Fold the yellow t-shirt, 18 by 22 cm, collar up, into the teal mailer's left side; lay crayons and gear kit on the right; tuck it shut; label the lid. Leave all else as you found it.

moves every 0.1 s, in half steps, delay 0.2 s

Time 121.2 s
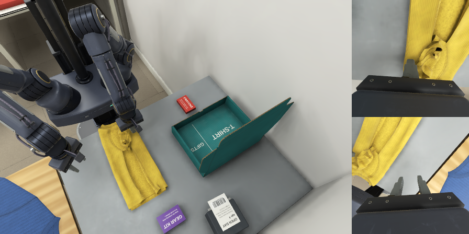C560 R403710317509600498470501404038e341614354 L446742370500600500415501447000e425616405

R483502513500490502500 L477500482
R485500514500490502500 L477498484
R483500513500490500500 L477498484
R483500513500490500503 L478500484e479508494
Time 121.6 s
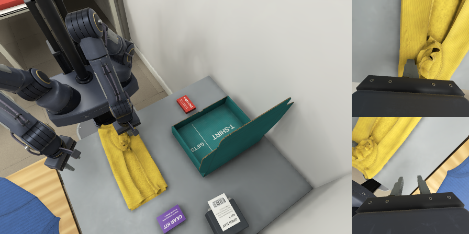C560 R399711319508600498479500402038e338613356 L442744367501600500415501447000e423618402

R485500514500490502500 L479500482e477508494
R485502514502490502500 L477498482
R485502514502490502500 L477498482
R483502513500490500500 L477500482
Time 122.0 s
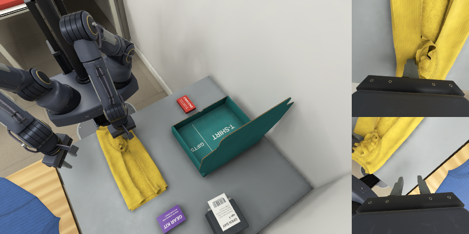C560 R395711322507600499486500401040e335612359 L437744363501600500415501447000e419619401

R483500513500490500500 L478500484
R483500513500490502500 L478498484
R485502514500490502500 L477498482
R485500514500490500500 L477500482
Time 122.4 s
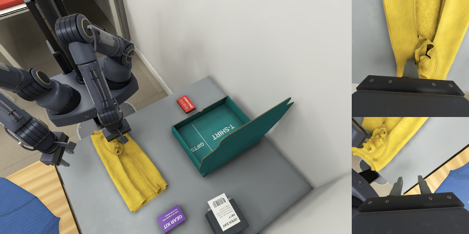C560 R392712324506600500494501400041e333611360 L432744359501600501415501447000e415621400

R483500513500490500500 L478500484
R483502513500490502500 L479500482
R486502512500490502500 L477498482
R485500514500490502500 L478496484498500500510
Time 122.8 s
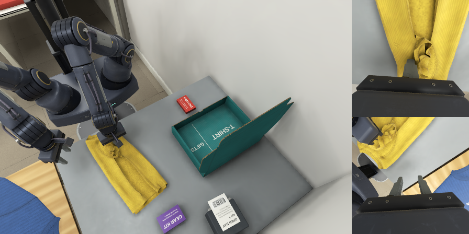C560 R388712327506600500501500400041e331611363 L427744354501600501415501447000e411623399

R491500517500490502500 L491484496498504500507
R497502518500490502503 L505468507500506500508
R498502520500490502500 L512460512500508502500
R498502520500490500500 L510460512500508502510
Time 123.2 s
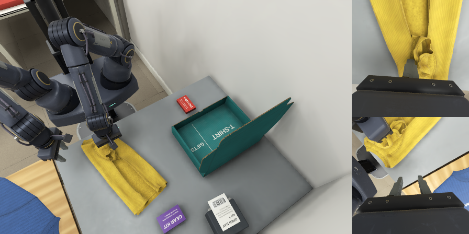C560 R386713329504600501509500400041e329610365 L424742352501600500414501448000e409623399

R500502520500490500500 L510460512500508500500
R499502518500492502500 L508464512500506498500
L507478507500504500500e498490514
Le495498503
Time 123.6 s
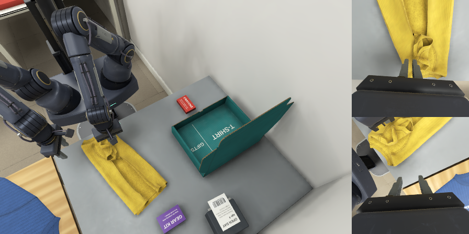C560 R385714333504600501517500401044e329610366 L426733354500600500412500453010e412618405

hold
hold
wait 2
R508502514500496500500 L504496513500516500503
R514504525500492500500 L510492522500530500506
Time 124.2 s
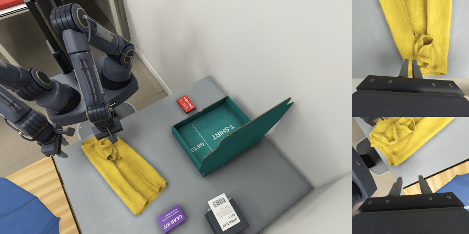C560 R385714334503600501518500402044e329609366 L427731354500600500411500454010e411617407

R517506529500490502500 L512490526500536500500
R517506527500490502500 L512492526500536500510
R517506527500490500500 L512492524500536500500
R517506527500490500500 L512492524500536500503
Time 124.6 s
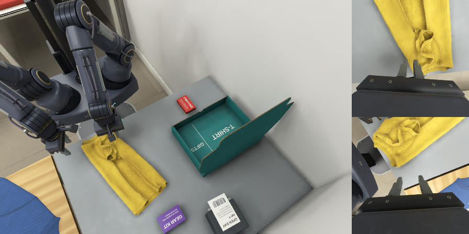C560 R388715337502600501522501402044e330609365 L428730358500600500404500471016e415614410

R517506527500492500500 L512490526500534500500
R515506527498492500500 L512492526500534500503
R515506527498490500500 L512492526500536500500
R517506527500490502500 L510492526500536500504
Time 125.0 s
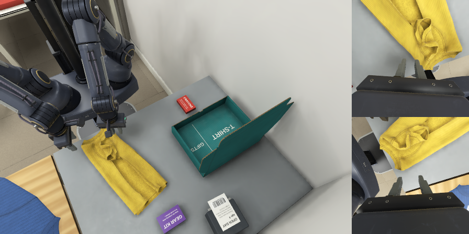C560 R391716343502600501529501404044e332610364 L431729363500600500400500497023e421611414

R517506527500492502500 L510492524500536500500
R516506525500492500500 L512492524500534500503
R516504525500490500500 L512492526500534498500
R515506527500490500500 L512490526500536498503
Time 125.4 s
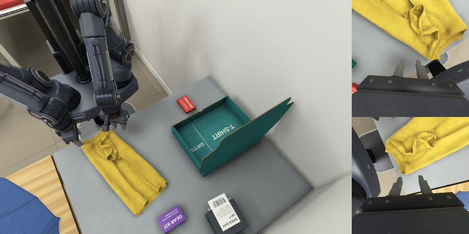C560 R395718348501600501535500406044e335610362 L433727368500600500403500525030e427608418

R515506527500490500500 L512492526500536500500
R515506527500492500500 L510492524500534500503
R517506527500492502500 L510492524500534500500
R515506527500490502503 L512490526500536500504e518494526
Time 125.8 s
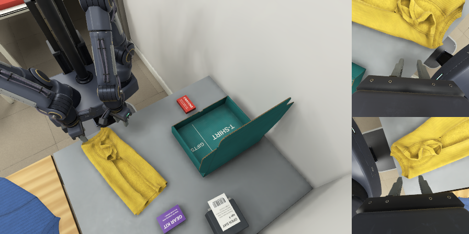C560 R398720354501600501542500409044e338610361 L436726373500600500413500550036e432606423

R516506525500490500500 L512492526500534500500
R516506525500492500500 L510492524500534500503
R516506525500492500500 L510492524500534500500
R516506525500492500500 L510492524500534500500
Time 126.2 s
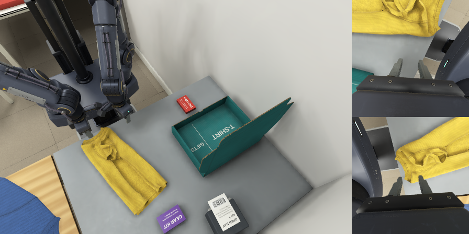C560 R402721359500600501548501412044e343611359 L438724379500600500429500571043e437605429

R509502518500494500500 L505496515500520500500
L501498504500506500500
hold
hold
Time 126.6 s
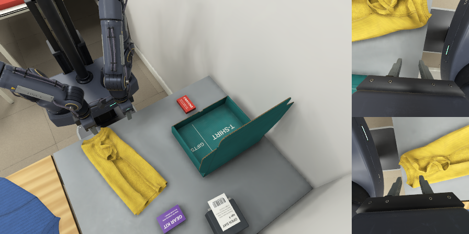C560 R405722364500600501553501415047e347611358 L440723383500600500447500584046e441604434

R521512483498500500496
R542526467498500500494
R550532460
R552532460
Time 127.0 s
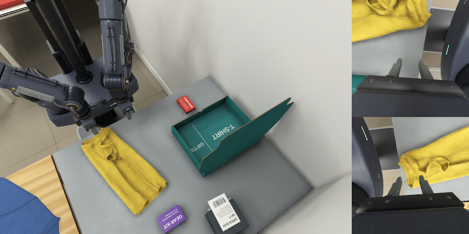C560 R407723362500600500553500415047e349612357 L440723383500600500447500585046e441604434

R550530460498500498497
R547528464
R528526479
R509524496e519518483
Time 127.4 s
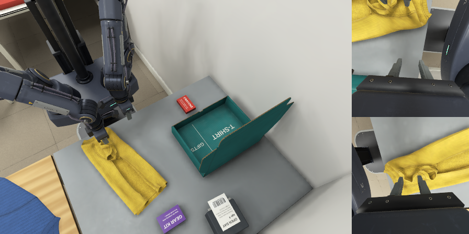C560 R418731354500600500553500415038e361619349 L440723383500600500447500585046e441604434

R500522502
R498522502500500500500
R500524502
R500524502
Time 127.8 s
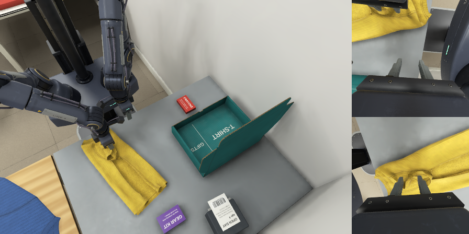C560 R422736351500600500553500415038e366623345 L440723383500600500447500585046e441604434

R498522502
R498522502
hold
R500504500
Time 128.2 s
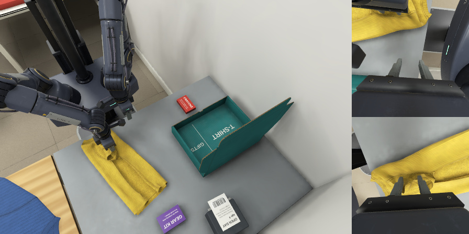C560 R422742351500600500553500415038e369625343 L440723383500600500447500585046e441604434

hold
R500500502500500500490
R498498502
hold
hold
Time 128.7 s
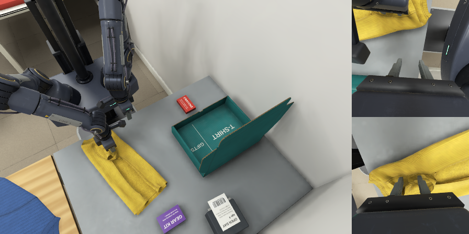C560 R422744351500600500553500415038e371626343 L440723383500600500447500585046e441604434

hold
hold
R500500502500500500490
hold
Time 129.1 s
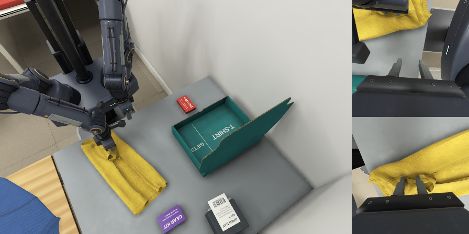C560 R422743351500600500553500415028e370626343 L440723383500600500447500585046e441604434

hold
hold
R500498500500500500491
hold
hold
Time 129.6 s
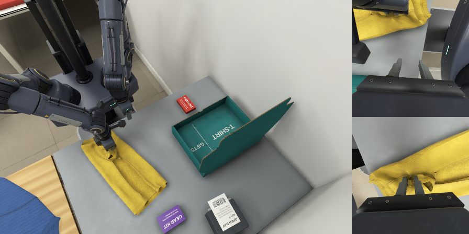C560 R422744351500600500553500415019e370626343 L440723383500600500447500585046e441604434

hold
R500500502498500500495
R498500502498500500495
R498498502
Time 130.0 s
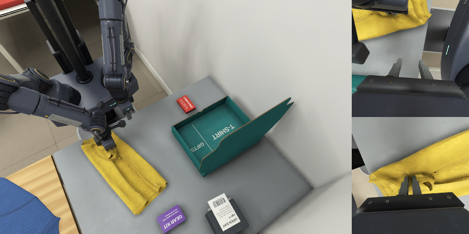C560 R422743351500600500553500415004e370626343 L440723383500600500447500585046e441604434

hold
hold
R500500502500500500490
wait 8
R494488497503500494500
R491478494506500489500
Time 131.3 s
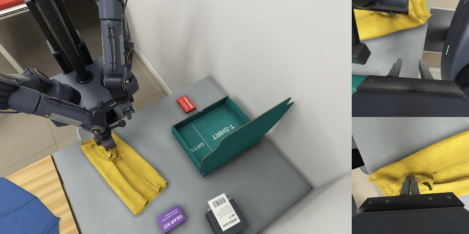C560 R422743351500600500553500415003e371626343 L440723383500600500447500585046e441604434

R489474494508500487500
R491474494508500487500
R491474494508500487500
R493474495508500487500
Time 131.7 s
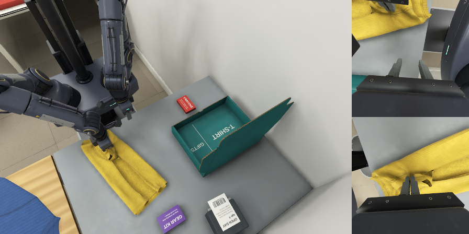C560 R420740350506600504553500415003e363624342 L440723383500600500447500585046e441604434

R494482497506500491500
hold
hold
hold
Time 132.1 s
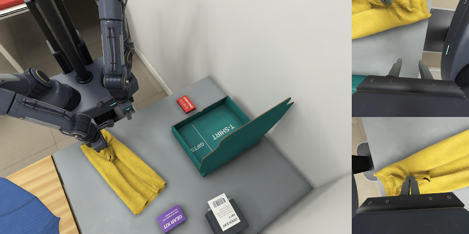C560 R419735348515598509553500415003e354623341 L440723383500600500447500585046e441604434

hold
R495494495506500491500
R488490490512500480500
R484488489514500476500
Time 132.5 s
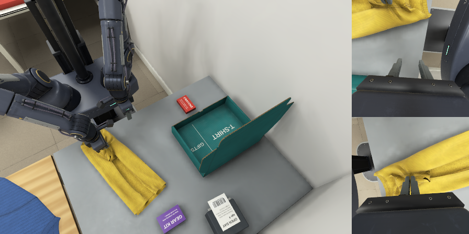C560 R419735348516598510554500416003e354623341 L440723383500600500447500585046e441604434

R486486489514500476500
R486486487514500476500
R486488487514500476500
R486496487514500478500
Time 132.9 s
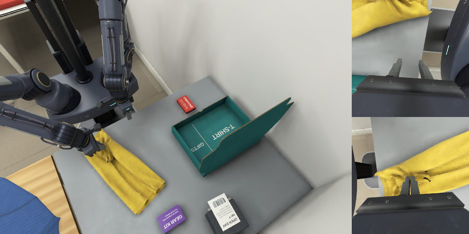C560 R416732345532593520553500415003e340626338 L440723383500600500447500585046e441604434

R484504485512500480500
R485510483511500482500
R487510483511500482500
R486510485511500482500
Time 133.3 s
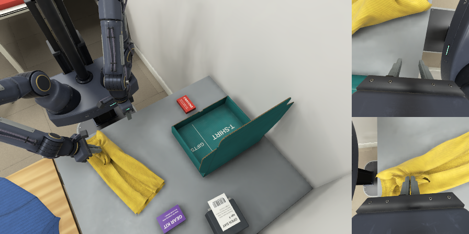C560 R412732342546584529553499415003e325634334 L440723383500600500447500585046e441604434

R486510485509500483500
R488512488508500487500
R491514492505500493500
R493516493503500494500
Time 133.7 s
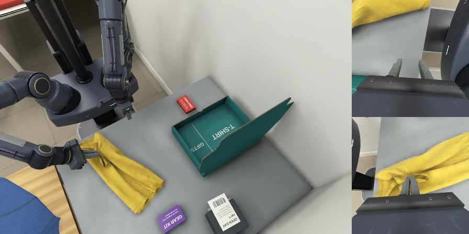C560 R410735338557575535553499415003e314646330 L440723383500600500447500585046e441604434

R493516493503500496500
R493516493503500496500
R495514493501500496500
R497508495501500496500
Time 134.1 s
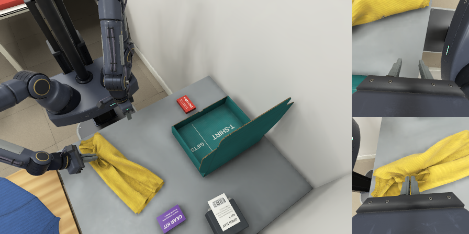C560 R408738336560571538553500415003e310653328 L440723383500600500447500585046e441604434

hold
hold
hold
hold
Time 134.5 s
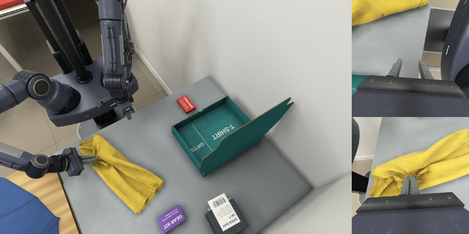C560 R407740335561569538554499416003e308657327 L440723383500600500447500585046e441604434

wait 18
R504488509497500504500
R508478514497500508500
R509474516495500507500
R511474516494500509500
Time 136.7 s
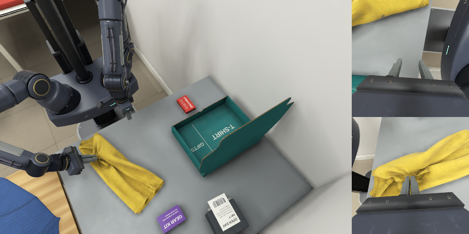C560 R408739336560571537554500416003e309655328 L440723383500600500447500585046e441604434

R513480519492500513500
R517486521489500518500
R518488522488500520500
R518488522486500522500
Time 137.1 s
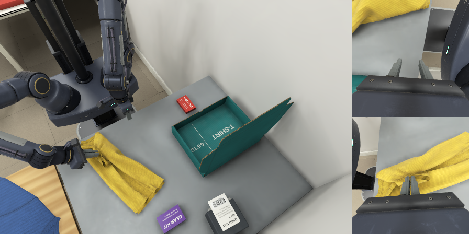C560 R410734339553578533553500415003e315645330 L440723383500600500447500585046e441604434

R517488521486500522500
R517488521486500520500
R517498519486500522500
R517506519486500524500
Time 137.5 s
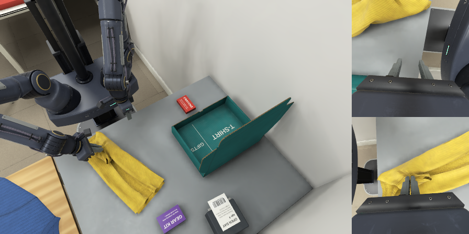C560 R415732344540588525553500415003e329632334 L440723383500600500447500585046e441604433

R519508520486500524500
R519510520486500522500
R519510520484500523500
R517508517484500523500
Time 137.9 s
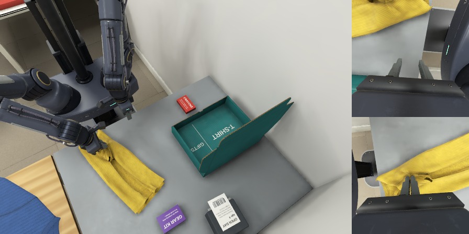C560 R418733348524596516553500415003e345625339 L440723383500600500447500585046e441604433

R514512515489500518500
R510518512492500511500
R508520512492500509500
R508520512492500511500
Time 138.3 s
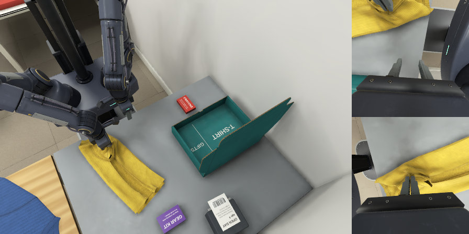C560 R422736351509599506553500415003e360623343 L440723383500600500447500585046e441604434

R508518510492500511500
R506518509494500509500
R503510507497500506500
hold
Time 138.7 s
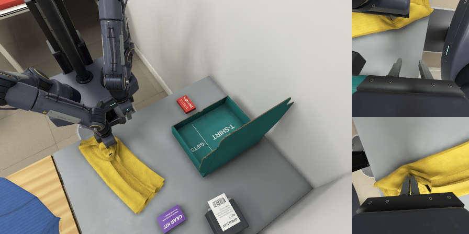C560 R424740353502600500553499415003e369624345 L440723383500600500447500585046e441604434

hold
hold
R500500502
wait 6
R500498500500500500510
R500498500500500500508
R498498502
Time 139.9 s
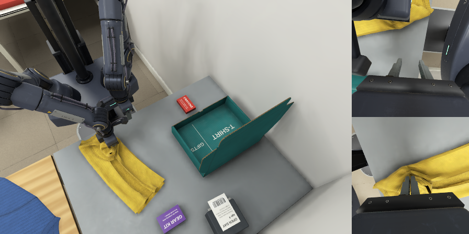C560 R424742353500600500553500415003e372625346 L440723383500600500447500585046e441604434

hold
R498498502500500500511
hold
hold
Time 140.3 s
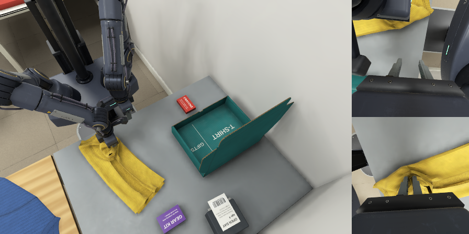C560 R424741353500600500553500415011e372625346 L440723383500600500447500585046e441604434

hold
R498500500500500500512
hold
R498498500
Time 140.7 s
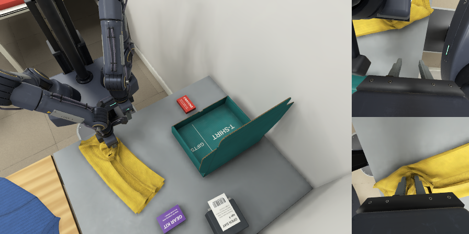C560 R424741353500600500553500415022e372625345 L440723383500600500447500585046e441604434

R498490500
R498478502
R496470501
R496468499
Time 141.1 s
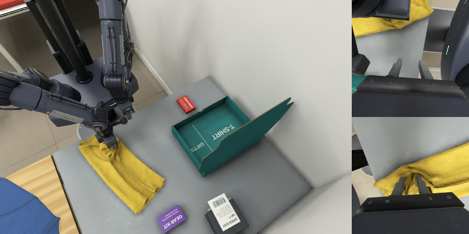C560 R424741353500600500553500415034e371624345 L440723383500600500447500585046e441604434

R496470499
R496470499500500500510
R485470493
R466472488500500500518
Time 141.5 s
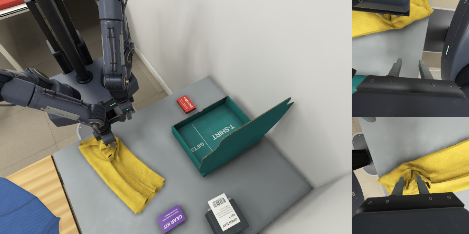C560 R423734353500600500553500415034e367622347 L440723383500600500447500585046e441604434

R452472483
R451472481500500500515
R451472481
R453474481
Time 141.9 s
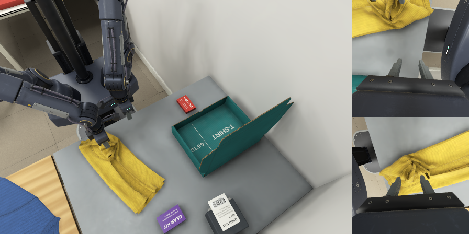C560 R417728350500600500553500415052e358618349 L440723383500600500447500585046e441604434

R464480487
R483490495
hold
hold
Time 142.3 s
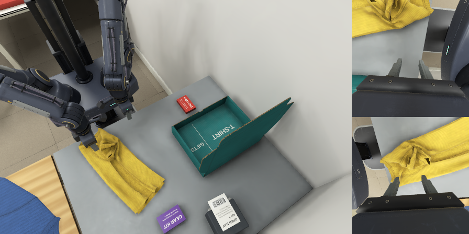C560 R408723346500600500553500415060e347614352 L440723383500600500447500585046e441604434

R489504494503500494510 L481504468500500500515
R478508486506500487520 L461508436500500498529
R473510481509500483500 L453510423
R475510483509500483520 L453510423500500500540
